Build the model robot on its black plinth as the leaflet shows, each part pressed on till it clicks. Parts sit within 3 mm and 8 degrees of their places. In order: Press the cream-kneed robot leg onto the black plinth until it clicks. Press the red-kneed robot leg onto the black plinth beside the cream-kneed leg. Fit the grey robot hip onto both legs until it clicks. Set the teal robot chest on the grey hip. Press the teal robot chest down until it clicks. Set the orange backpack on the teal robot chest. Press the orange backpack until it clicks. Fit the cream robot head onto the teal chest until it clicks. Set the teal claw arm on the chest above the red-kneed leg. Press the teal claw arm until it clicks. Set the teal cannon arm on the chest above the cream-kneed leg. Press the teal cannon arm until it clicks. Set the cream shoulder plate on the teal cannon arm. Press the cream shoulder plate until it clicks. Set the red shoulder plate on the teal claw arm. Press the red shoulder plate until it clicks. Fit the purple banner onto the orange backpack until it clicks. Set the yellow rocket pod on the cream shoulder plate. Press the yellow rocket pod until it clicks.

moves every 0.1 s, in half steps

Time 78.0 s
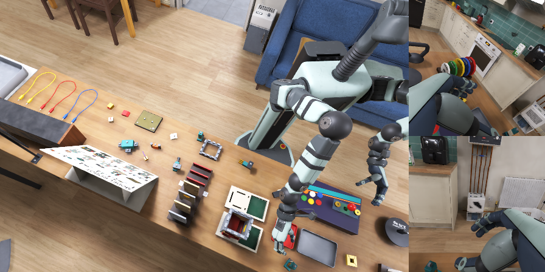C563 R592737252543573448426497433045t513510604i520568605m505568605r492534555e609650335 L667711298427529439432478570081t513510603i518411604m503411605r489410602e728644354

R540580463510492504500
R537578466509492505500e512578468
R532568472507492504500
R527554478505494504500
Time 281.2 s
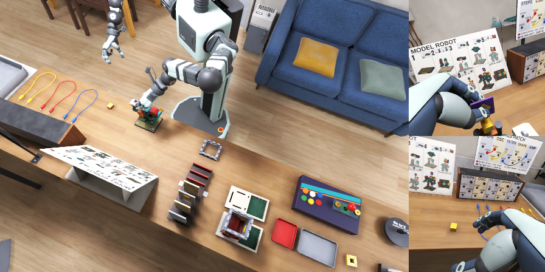C563 R394738484534582453419500442064t512501605i520577605m505578605r492534555e416661578 L436730408440578519535504593000t511468604i519458605m502457604r492464547e515660386

hold
hold
L503500500
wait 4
L504500498
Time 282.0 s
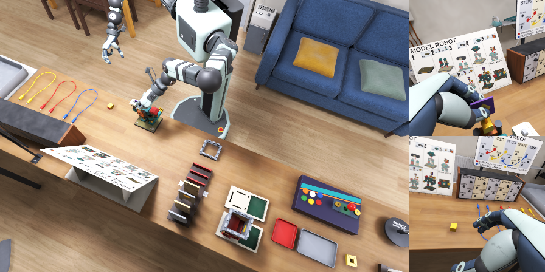C563 R394738484534582453419500442064t512501605i520577605m505578605r492534555e416661578 L436731408440578519535504593000t511468604i519458605m502457604r492464547e515660386

Lt503476489i497515493
hold
hold
L503498503500498503500
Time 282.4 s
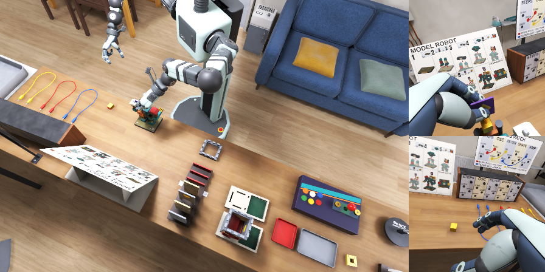C563 R394738484534582453419500442064t512501605i520577605m505578605r492534555e416661578 L436731407440578519535504593000t511468604i519459605m502457604r492464547e515660386

L502498504500496503500
hold
hold
L503502500
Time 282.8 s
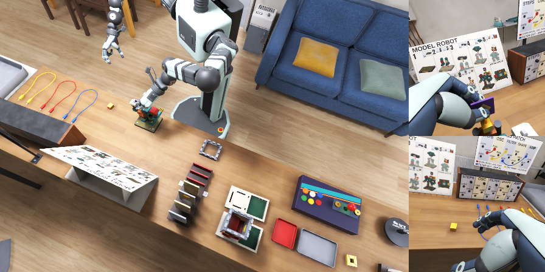C563 R394738484534582453419500442064t512501605i520577605m505578605r492534555e416661578 L436731408439577518534504594000t511468604i519459605m502457604r492464547e513660387

L503508500
L503510500
L503510500t502476489i496515492
L503510500
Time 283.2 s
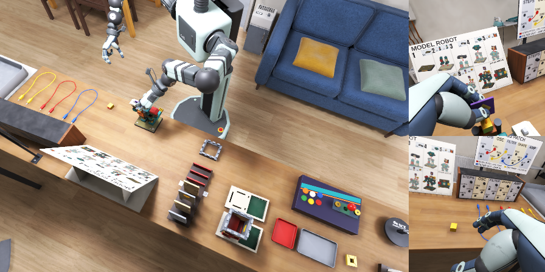C563 R394738484534582453419500442064t512501605i520577605m505578605r492534555e416661578 L436733408439577518534504594000t511468604i519459605m502457604r492464547e513661386

L503508500e498512496
L503504500e498512496
L504504501i495515492
hold
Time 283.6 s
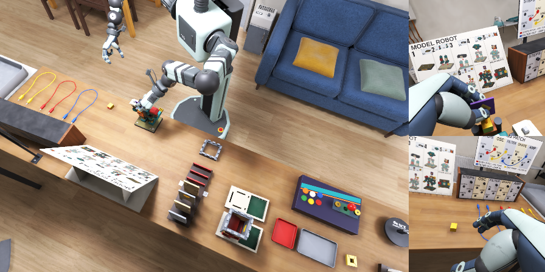C563 R394738484534582453419500442064t512501605i520577605m505578605r492534555e416661578 L436734407439577518534504594000t511468604i520460605m502457604r492464547e513663386

hold
L505510504501492498500t505467480i494520488m502515491
L506514505500486500500t506464478i494521487m501516490
L507518504498490499500t506464477i494522486
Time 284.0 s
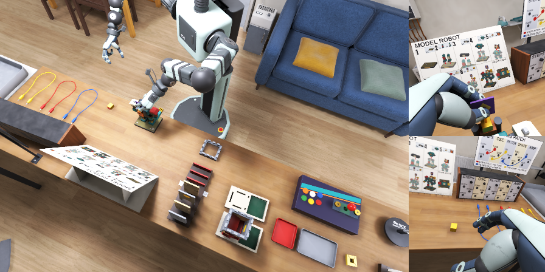C563 R394738484534582453419500442064t512501605i520577605m505578605r492534555e416661578 L436734408437576515529504596000t511467604i520459605m504457605r492464547e508661388

L507522504t505465478m499514492
L509526502m498513493
L510530501t506466478i495518490m497517489
hold
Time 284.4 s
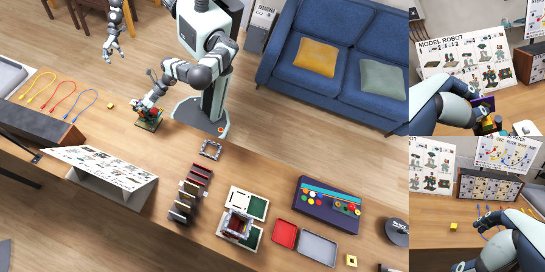C563 R395738484534582453419500442064t512501605i520577605m505578605r492534555e416661577 L437735408436576513527506596000t513465603i520458605m507455605r492464547e506661389

hold
hold
hold
L504520501
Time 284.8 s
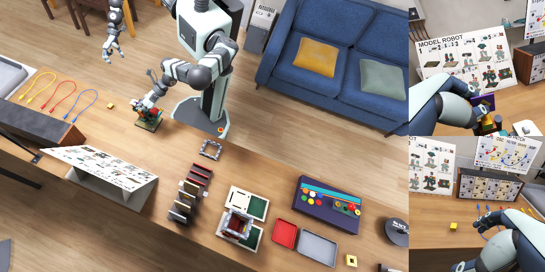C563 R394738484534582453419500442064t512501605i520577605m505578605r492534555e416661577 L436735408436576513527506596000t514464603i520457606m506455605r492464547e506661389

L504514501
L503510503
L502504501
L502498501
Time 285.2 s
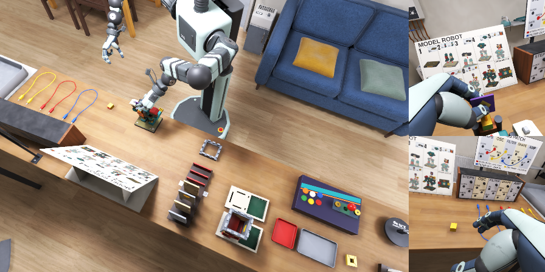C563 R394738484534582453419500442064t512501605i520577605m505578605r492534555e416661577 L436735408438577514527505596000t513465603i520457606m506455605r492464547e506661389

L500494500
L500494500
hold
hold
R492498485502508501500t500503500i500496500m500497500 Lt503482492i497511496m498510495
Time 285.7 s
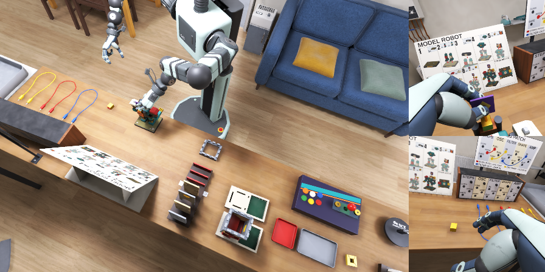C563 R394738484534582453419500442064t512501605i520577605m505578605r492534555e416661578 L436734408438578514527504596000t512465603i520457606m506455605r492464547e506660390

R478498465503516503500t500505500i500495500m500495500 Lt501500500i500499500m500501500
R463500445507526504500i500495500m500495500 Lt500501500m501500500
R455500430509534505500t500505500i500495500m500495500 Lm501499500
R455500424509536505500t500501500i500499500m500499500 Lt501499499i500498499
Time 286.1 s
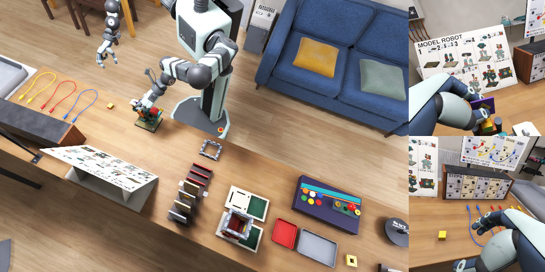C563 R386738472523585452409500457053t513506605i520571605m505572606r492534555e411654560 L436734408438577514527504596001t511469604i519457606m506454606r492464547e506660390

R453502425507536504500t500508500i499496500m500496499 L504494501t501499499i500497500m500498500
R458504429507536504500t500501500i500499500m500498500 L514478496t501503499i500493499m500495499
R464510435510536504500t500503500i500498500m500498500 L523462488t501508500i500488499m500492499r500501504
R477518441510538504500t500499500i500501500 L523450467501508498500t501513501i500488500m500490500r500502505e598506466
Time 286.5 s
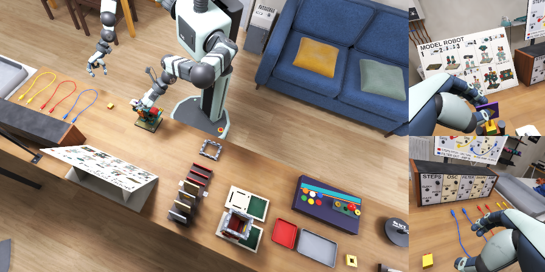C563 R376740457508588454401500483047t513510605i520569605m505570605r492534555e410649533 L438730406438577514527505596010t512472603i519450605m506449605r492464548e511657389

R488528447509538502500i500501500 L513448448503518497500t501510501i501491500m500492500r500502506e633534454
R500536455510536501500 L492466435503526497500t500504501r500501504
R507546464510536501500 L474488432501534496500m499498500r500500503
R515558476508538499500 L479508442498538496500r500500502
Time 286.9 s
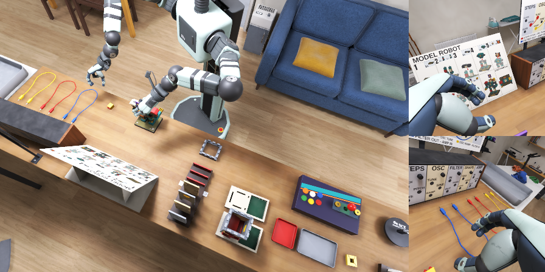C563 R375748446496592460401500511048t513510605i520570605m505569605r492534555e413655509 L437722393444578526544502590026t513481604i520441605m506442605r492466554e535666381

R524564484508538499500i500499500 L500518460498538496500
R532566488510536498500 L533530486498538496500
R535566488510536498500 L560538507498538496500
R532556491507530498500 L578544523498534496500
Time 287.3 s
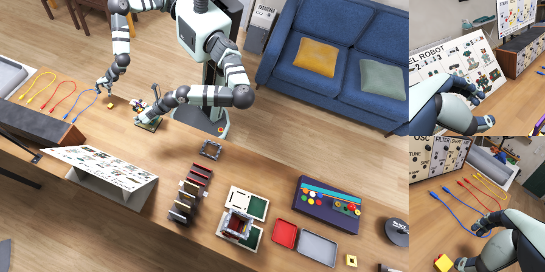C563 R380762443488594469407500538047t513510605i520569605m505569605r492534555e419669490 L443728389455580539567501574026t513480604i520441605m505442605r492466555e549675380

R525546493504524498500 L583546529500530497500
R515534497504518498500 L569538528500526497500
R510524501503512500500 L548526521500520497500
R504512501500506500500 L525514514
